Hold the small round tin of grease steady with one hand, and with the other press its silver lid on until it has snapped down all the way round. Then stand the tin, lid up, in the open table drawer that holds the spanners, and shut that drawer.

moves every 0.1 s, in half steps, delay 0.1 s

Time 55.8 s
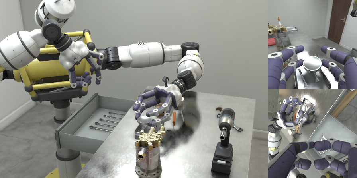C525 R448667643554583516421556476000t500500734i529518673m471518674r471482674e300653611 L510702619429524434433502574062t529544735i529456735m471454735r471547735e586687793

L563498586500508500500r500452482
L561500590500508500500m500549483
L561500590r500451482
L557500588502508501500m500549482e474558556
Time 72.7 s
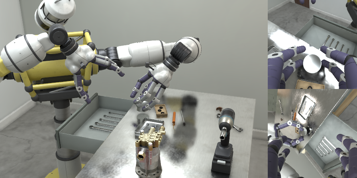C525 R454673645553583516421556476193t527390737i529608736m471608736r471392736e305654612 L500705661434574486479500598053t529541733i529464732m471452734r471548734e586671783

hold
R500502500t500511500i500494499m500494499r500506499 L502498501t500501500i500498501m500510498r500490498
R501504503497498496500t500517500 L502496501500496500500t500502500i500497501m500509498r500492498
R504508505492496493500i500489500m500489500r500511500 L500494500500490500500i500496501m500508499
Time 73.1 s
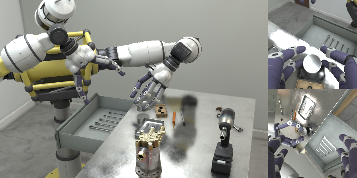C525 R454673645554583516421556475193t529391735i529610735m471610735r471390735e305654612 L501705661434574486479500598054t529542733i529463732m471452734r471548734e586671783

R505512507485492490500t500507499i500490499m500490499r500510499 L500492500500484500500
R508518511481490485500t500503500i500489500m500490500r500511500 L502488501500480500500t500499500i500500499m500510498r500490498
R507524513475488482500t500503500i500489500m500489500r500511500 L502484501500474500500t500498499i500503499m500512497r500488498
R509528514473488479500t500505500i500489500m500489500r500511500 L500484500500470500500t500497499i500504499m500513497r500487498
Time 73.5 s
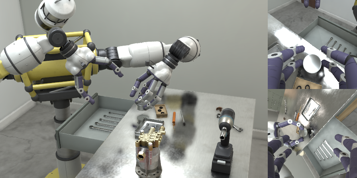C525 R456677647561579509429559462166t529403735i529594735m471595735r471406735e301658610 L501703660437574476464500593056t529542733i529461732m471452734r471548734e586676788

R509526516471486478500t500507500i500489500m500489500r500511500 L501482503498470499500r500488498
R509526514473486479500t500508500i500489500m500489500r500511500 L502484501500472500500t500499500
R509528512473486479500t500508500i500489500m500489500r500511500 L500482500500470500500t500501501i500500501m500511498r500489498
R509530512473486479500t500508500i500489500m500489500r500511500 L500484500500470500500i500498501r500490498
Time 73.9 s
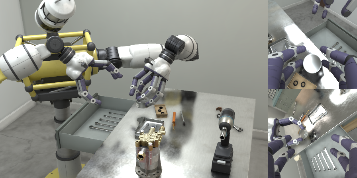C525 R459681649571570501441559445146t529411735i529582735m471583735r471418735e296663609 L502700660444574464446500584052t529540732i529464732m471452734r471548734e586682792

R509528514473486479500t500509500i500489500m500489500r500511500 L500482500500472500500t500502500m500510498r500491498
R511528513473486479500t500509500i500488500m500488500r500512500 L500482500500472500500t500502500i500497500m500508498r500492498
R511532513473484479500t500509500i500488500m500488500r500512500 L500484500500470500500i500497500
R511530513473484479500t500509500i500488500m500488500r500512500e487536495 L500484500500470500500i500499500m500509498r500491498e499504511
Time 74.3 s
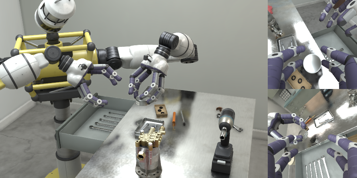C525 R461687652581558495457554427121t529422735i529568735m471569735r471432735e292671608 L502696659453575452429500570056t529543733i529461733m471452734r471548734e585686794

R509530512474486477500t500509500i500489500m500489500r500511500e479568498 L500484500500472500500t500498500i500503499m500512498r500488498e501496507
R509528512472486476500t500510500i500495500m500495500r500505500e479580498 L498482499500472500500t500496499i500505498m500514497r500486497
R508534511473486479500t500511500i500496500m500496500r500504500e484584500 L498484499500470500500i500505499
R512528511473486479500t500512500e478576502 L499480497500472500500t500499500i500502500m500513498r500488498
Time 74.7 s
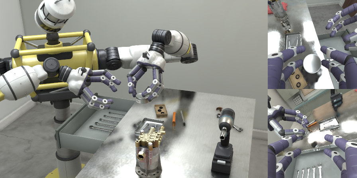C525 R464693654591541494475541412096t529436735i529558735m471558735r471442735e287687607 L503692658466574442413500550051t529540732i529464731m471452734r471547734e585686795

R511532513473484479500t500502500i500493499m500493499r500507499e481578506 L497486501500476500500t500502501i500498501m500511498r500489498
R511528508474486477500t500501500i500499500m500499500r500501500e482578508 L499488497500480500500t500503501i500496501m500510498r500491498
R510534510473486479500t500504499i500496499m500495499r500504499 L500494500500486500500t500503501i500495501m500508499r500492499
R513530509472486476500t500501500i500502500m500502500r500498500 L500492500500492500500r500493499
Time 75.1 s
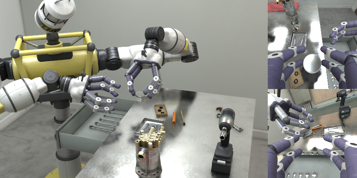C525 R467697657596528496488526404088t529440735i529554734m471554734r471446734e284698608 L503690658475574438407500536054t529542733i529462732m471452734r471548734e585684794

R511530508474486477500t500503500i500502500r500498500 Lt500501500r500492499
R516532509475486480500e489596524 L500500500t500500499i500501500m500510498r500491498
R523528508478488481500e501598528 L500500500500500500500t500499500r500490498
R533526506483492486500e519594528 Lt500498500i500503500m500512498r500489498
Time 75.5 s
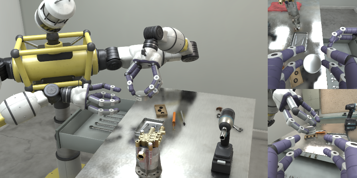C525 R471703660599511503502505400086t529444735i529555734m471555734r471445734e281720613 L503689658477574437406500534057t529543733i529461732m471452734r471548734e586682794

R541520504491494491500e538578527 Lt500497499i500504499m500513497r500487497
R551516502496498495500e549572527 Lt500499499i500502499m500512497r500488497
R557512504499500497500e563574531 Lt500501500i500499500m500510498r500490498
R559512505e566570533 Li500497501m500509499r500491499
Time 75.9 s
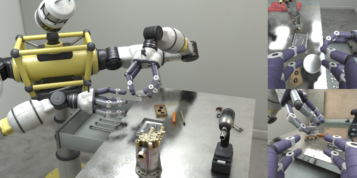C525 R479706660600507506506500400086t529444735i529555734m471555734r471445734e287731616 L503690658477574437406500534052t529541732i529464732m471452734r471548734e586682794

R555510503e561546526 Lm500509499
R549506502e552524517 Li500499500m500510498r500491498
R542502502
R540502501 Lt500501500m500509498r500491498
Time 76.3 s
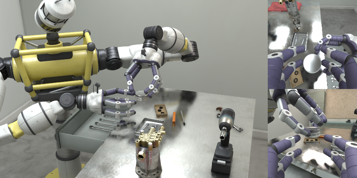C525 R490708661600507506506500400086t529444735i529555734m471555734r471445734e299739621 L503690658477574437406500534056t529542733i529461732m471452734r471548734e586682794

R537500499
R535498503 Lm500510498r500490498
R531498501 Lt500499500i500501500m500511498r500489498
R526498503 Lt500498500i500502500m500512498r500488498
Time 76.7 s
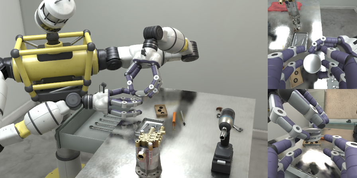C525 R498708662600507506506500400086t529444735i529555734m471555734r471445734e307739622 L503690658477574437406500534056t529543733i529461732m471452734r471548734e586682794

R518498501 Lm500512498
R509500500 Li500501500r500489498
Lt500501500i500498500m500510498r500490498
Lt500502500i500497500m500508498r500492498
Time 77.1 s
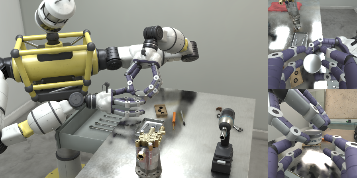C525 R502708662600507505505500400086t529444735i529555734m471555734r471445734e311739623 L503690658477574437406500534053t529541733i529463732m471452734r471548734e586682794

Lt500503501i500496501m500507499r500493499
Lm500508498
R500498500i500499500m500499500r500501500 Lt500498500i500503500m500512498r500488498
R502496501t500506499i500492499m500492499r500508499 Lt500492498i500511497m500520495r500481495
R502494501t500507500i500493500m500493500r500507500 Lt500492498i500512497m500520495r500480495
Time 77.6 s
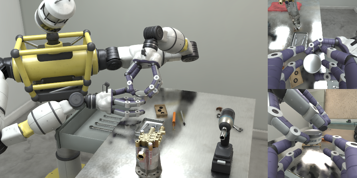C525 R502707662600507505505500400085t529444735i529555734m471555734r471445734e312739623 L503690658477574437406500534056t529542733i529461733m471452734r471548734e586682794

Rt500512500i500488500m500489500r500511500 Lt500496499i500507498m500518496r500482496
Rt500511501i500490501m500490501r500510501 Lt500501500i500499500m500516496r500485497
Rt500503499i500495499m500495499r500505499 Lt500504501i500494502m500512498r500488498
Rt500508497i500486496m500488497r500512497 Lt500506501i500491502m500510498r500491498
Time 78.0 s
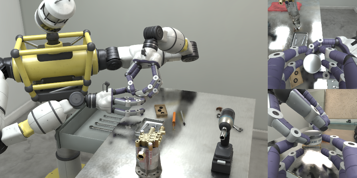C525 R502707662600507505505500400067t529454735i529546735m471544734r471456734e312739623 L503690658477574437406500534042t529537732i529470730m471452734r471547734e586682794

Rt500516495i500475493m500480494r500520494 Lt500505501m500509498r500492498
Rt500519495i500474493m500479494r500521494 L500498500m500510498r500490498
Rt500522495i500470492m500482495r500519495 L502494501t500498499i500503499m500514497r500486497
Rm500491498r500509498 L500490500t500494499i500508498m500518496r500481496
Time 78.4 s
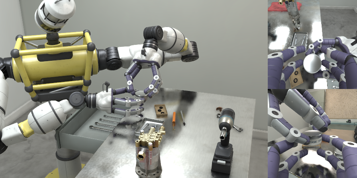C525 R502707662600507505505500400064t529454734i529544734m471523728r471477728e312739623 L503690658477574437406500534056t529543733i529462732m471452734r471548734e586682794

Rt500520495i500473493m500498500r500502500 L500488500t500493498i500509497m500520495r500480495
R498502499t500517496i500476494m500505502r500495502 L500488500t500496500i500506499m500519496r500481496
Rt500514497i500480496m500509503r500491503 L502490501t500501500i500500501m500516496r500483496
Rt500512498i500483497m500510504r500489504 Lt500503501i500495502m500514497r500486497
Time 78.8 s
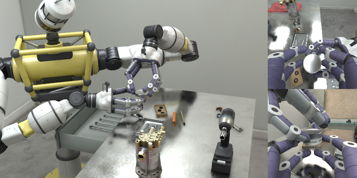C525 R502707662600507505505500400064t529455734i529545734m471518728r471482728e312739623 L503688658477574437406500534041t529536731i529470730m471453734r471547734e586681793

Rt500511498i500484497m500508503r500491503 Lt500505501i500493502m500511498r500489498
Ri500484497m500505502 Lt500505501i500493501m500509498r500491498
Rt500510498m500503501 L500496500
L500484500t500501500i500499500m500512497r500488498
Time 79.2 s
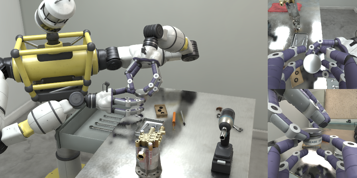C525 R502707662600507505505500400065t529455735i529545735m471529732r471471732e312739623 L503687658477574437406500534052t529541733i529464732m471452734r471548734e586681793

L500474500t500496499i500505499m500516496r500484497
Rt500511498 L500468500t500493499i500509498m500520496r500481496
L500474500t500494499m500519496
L498492499t500498499i500503499m500517496r500482496
